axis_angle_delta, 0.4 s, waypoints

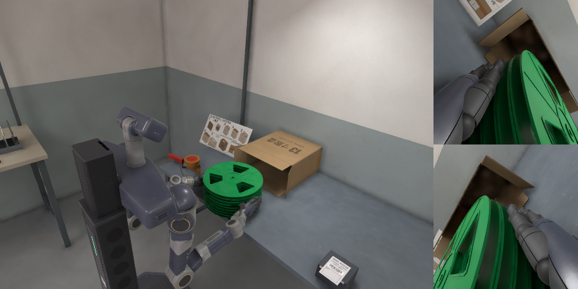R 547 -96 86, 44 90 1, 88 -44 -19, 29, tips 54 105 73, 26 145 96, 4 154 101, -19 147 95, -42 125 81. L 546 106 85, 45 -89 1, -88 -44 19, 29, tips 55 -105 73, 27 -144 96, 3 -153 102, -20 -147 95, -43 -125 81. Base. Camera -329 -833 996, 60 65 -46, 74 -67 2

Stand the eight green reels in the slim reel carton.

right position: 0.1 1.2 1.3; rotation: 0.17 -0.67 0.73 3.4; gripper: 3.0; thumb: 0.2 -0.3 0.3; index: 0.1 -0.3 0.3; middle: 0.1 -0.2 0.3; ring: 0.2 -0.4 0.5; little: 0.5 -0.7 0.9
left position: 0.1 -1.6 1.3; rotation: -0.19 -0.62 -0.76 3.3; gripper: 3.2; thumb: 0.2 0.2 0.3; index: 0.0 0.0 0.0; middle: 0.1 -0.1 -0.4; ring: 0.4 0.5 0.6; little: 0.4 0.6 0.8
base: 0.0 0.0 0.0
